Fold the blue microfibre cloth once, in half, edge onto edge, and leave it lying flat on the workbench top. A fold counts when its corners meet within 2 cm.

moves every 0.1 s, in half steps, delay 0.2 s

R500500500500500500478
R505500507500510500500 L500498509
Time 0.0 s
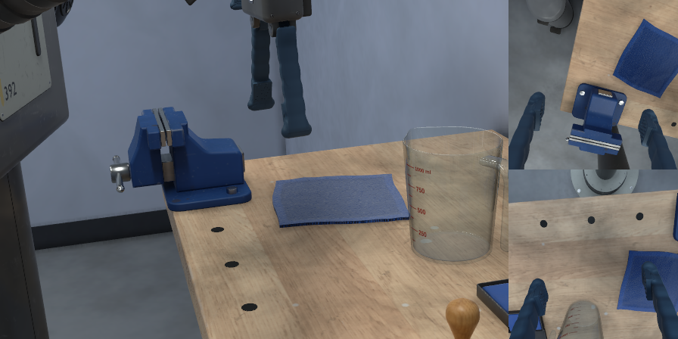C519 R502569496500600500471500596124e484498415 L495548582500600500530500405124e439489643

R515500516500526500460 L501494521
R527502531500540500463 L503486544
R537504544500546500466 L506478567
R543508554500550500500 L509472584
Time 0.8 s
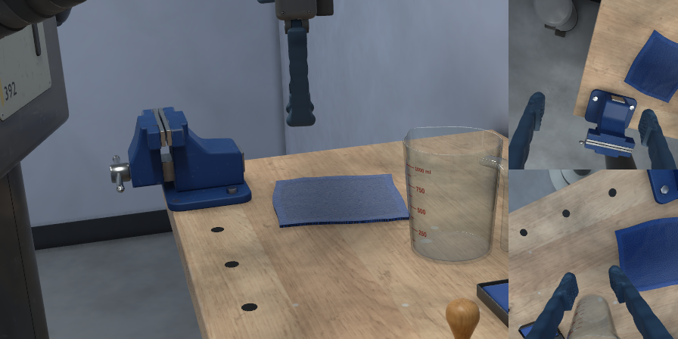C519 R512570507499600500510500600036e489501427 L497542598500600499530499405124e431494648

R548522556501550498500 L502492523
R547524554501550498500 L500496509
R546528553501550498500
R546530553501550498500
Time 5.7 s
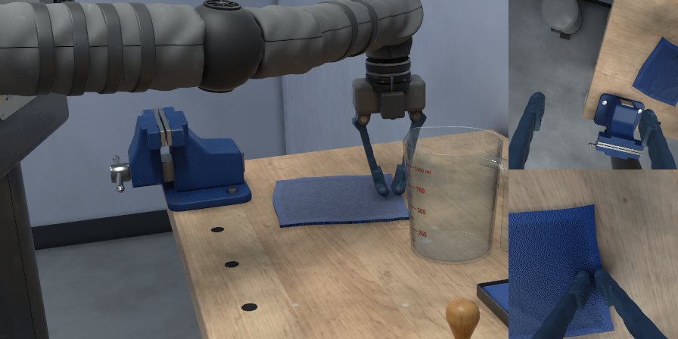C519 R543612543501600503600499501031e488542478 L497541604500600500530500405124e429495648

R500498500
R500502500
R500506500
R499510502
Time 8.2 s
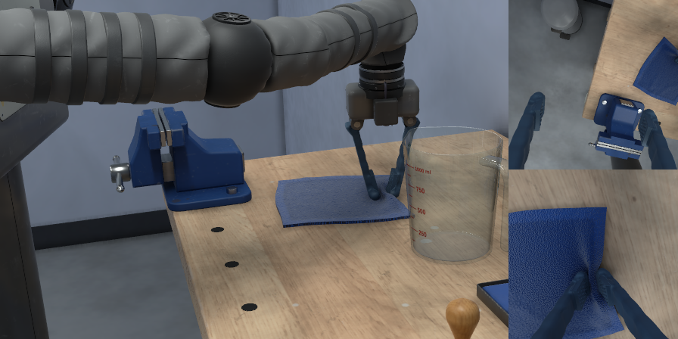C519 R540613543500600506600500501011e490544473 L497541604500600500530500405124e429495648

R500504500500500500494
hold
hold
hold
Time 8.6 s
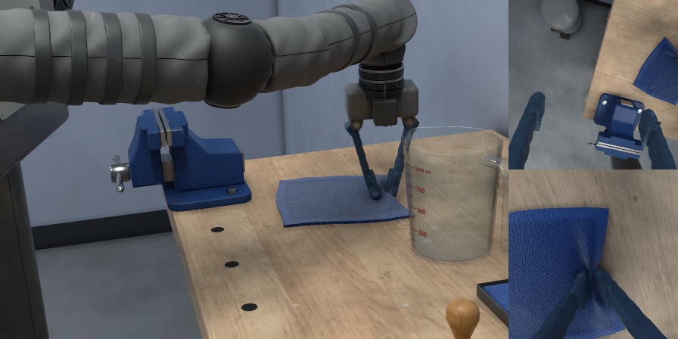C519 R540613543500600506600500501005e490544473 L497541604500600500530500405124e429495648

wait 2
R491490500
R482474500500500496500
R464454501498500490500
R448442497497502483500
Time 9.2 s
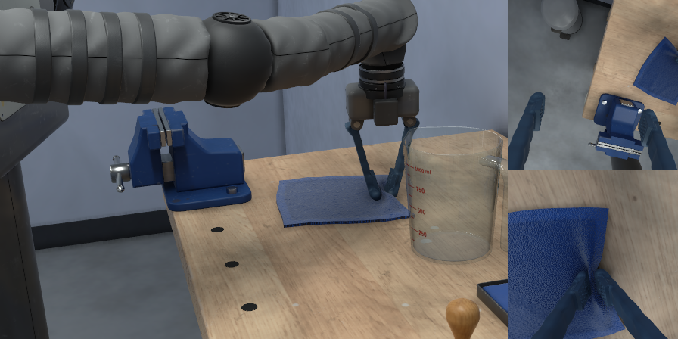C519 R539612543500600506600500501006e490544472 L497541604500600500530500405124e429495648

R430444498496502476500
R419456497496502471500
R412476498495500469500
R410496499494500471500e507478477
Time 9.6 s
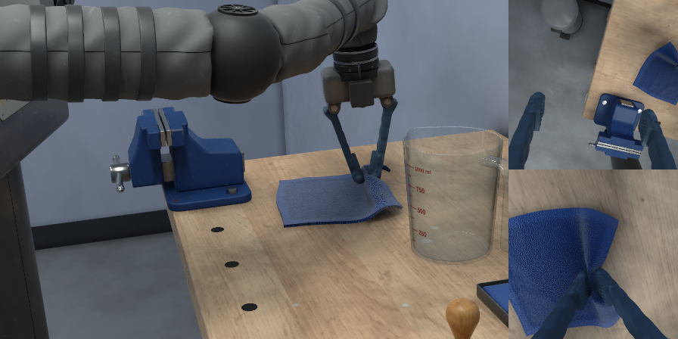C519 R531604543511599504599489500006e493540462 L497541604500600500530500405124e429495648

R420518500494500475500e504478491
R438536499496500480500e501482503
R461546499e499496506
R479542499498500495500e497508505
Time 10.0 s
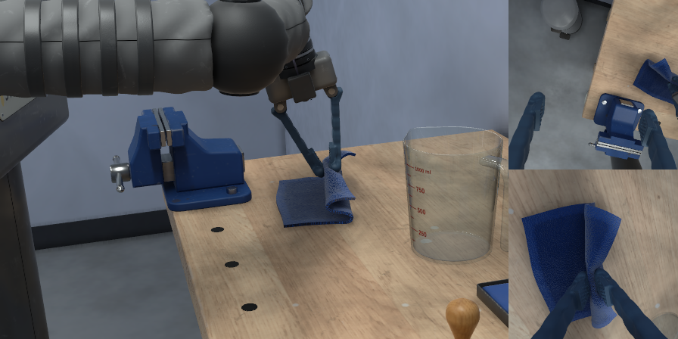C519 R517603543528596501596472501006e494536459 L497541604500600500530500405124e429495648

R491530500
hold
hold
hold
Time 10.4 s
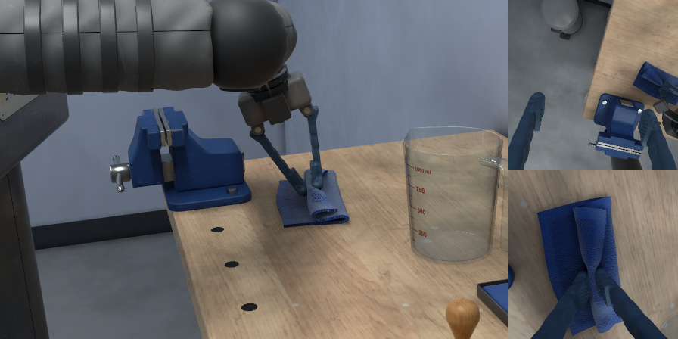C519 R513609543531595500595469501006e494538460 L497541604500600500530500405124e429495648

hold
hold
hold
hold
R500500500500500500524
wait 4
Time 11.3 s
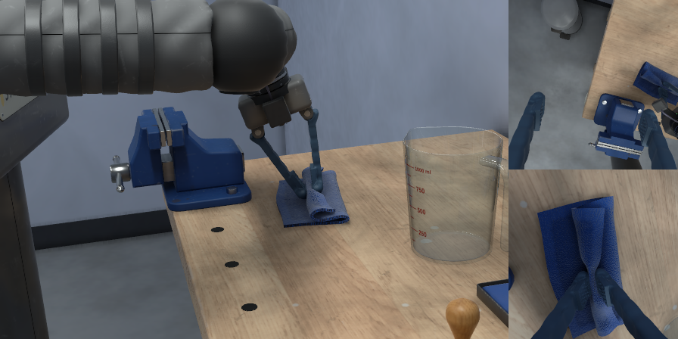C519 R513610543531595500595469501006e494538460 L497541604500600500530500405124e429495648

hold
R494500499500500504500
R479500499500500518500
R459500498500500529500
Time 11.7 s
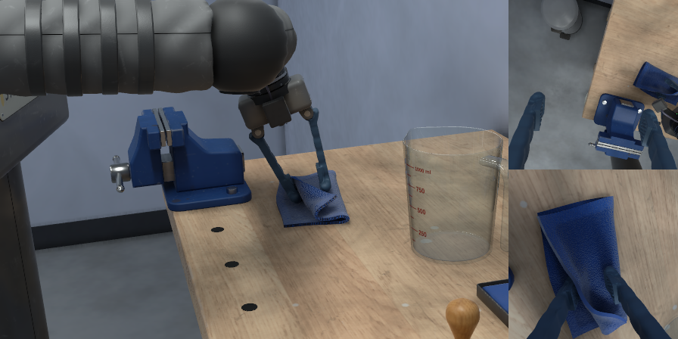C519 R513610543531595500595469501030e494538460 L497541604500600500530500405124e429495648

R440502500500500538500
R429498499501498540500
R429490499500498538500
R443466499500500529500
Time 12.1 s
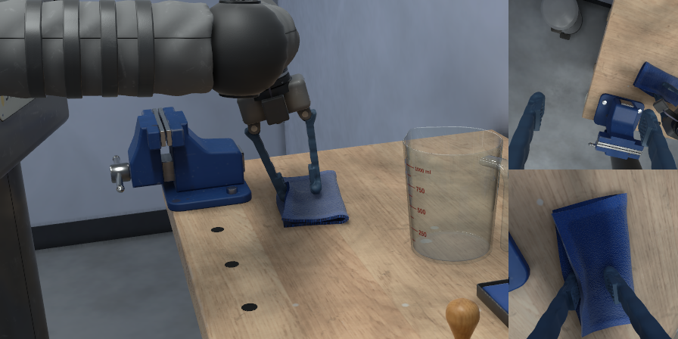C519 R507610543516599500599484501030e494540459 L497541604500600500530500405124e429495648

R464432501499500517500
R488400501500500509540e504444502
R512380499e504428502
R524378500e500424504
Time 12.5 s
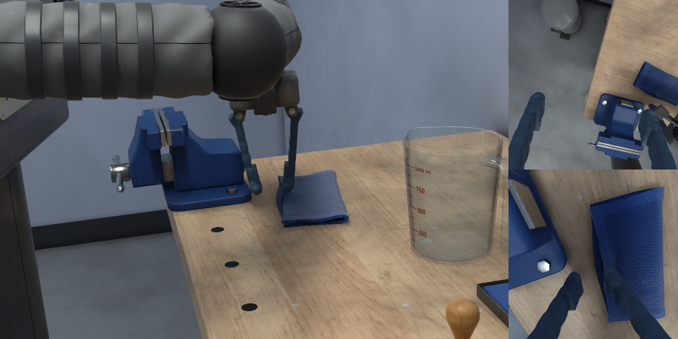C519 R498603543501600500600499502030e494535459 L497541604500600500530500405124e429495648

R529392500e497428505
R523418502
R513452500
hold
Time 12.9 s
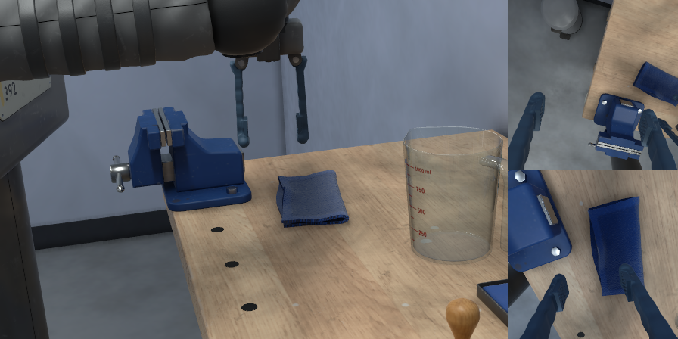C519 R501584543500600501600500502070e494524459 L497541604500600500530500405124e429495648

hold
hold
hold
hold
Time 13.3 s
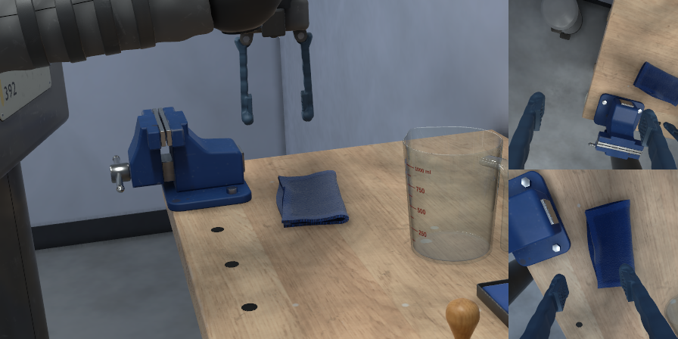C519 R502580543500600501600500502070e494522460 L497541604500600500530500405124e429495648

hold
hold
hold
hold
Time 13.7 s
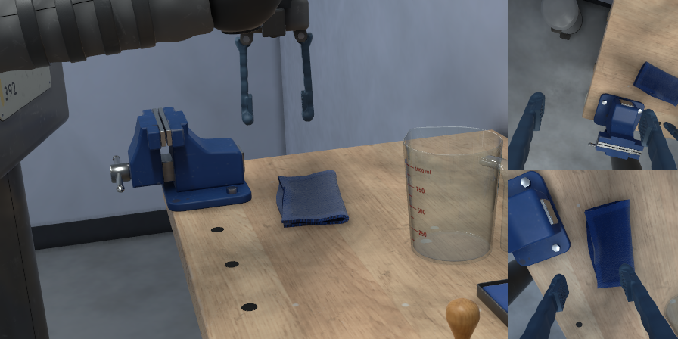C519 R503580542500600500600500502070e494522460 L497541604500600500530500405124e429495648

hold
hold
hold
hold
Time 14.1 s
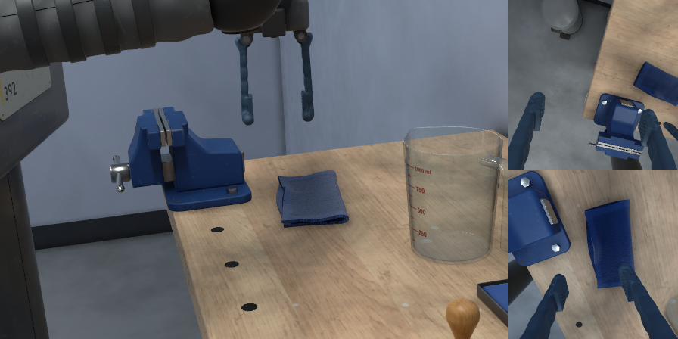C519 R503580542500600500600500502070e494522460 L497541604500600500530500405124e429495648

done
